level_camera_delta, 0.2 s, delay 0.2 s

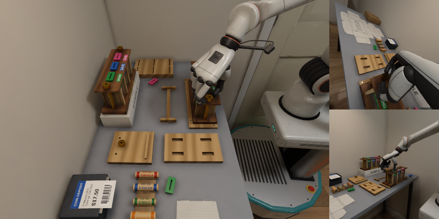R 150 485 494, -3 100 -1, -76 -3 -65, 20, tips 24 37 154, 24 96 156, 9 62 105, -14 57 94, -30 55 85. Base. Camera 620, -2 73 68, 100 3 0

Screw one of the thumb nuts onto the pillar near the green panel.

R499501498500437499499t500500500i500500499m500500500r500500499l500500500 B500500500
